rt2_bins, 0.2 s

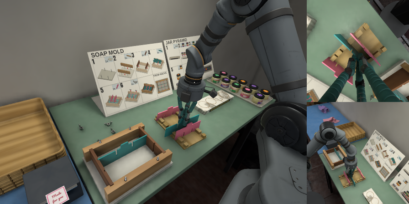R 423 -279 53, 0 0 -100, -97 24 0, 9. Base. Camera 163 255 539, 52 -64 -57, -74 -67 8

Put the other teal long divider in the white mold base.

0 128 128 137 128 128 128 255 128 128 128
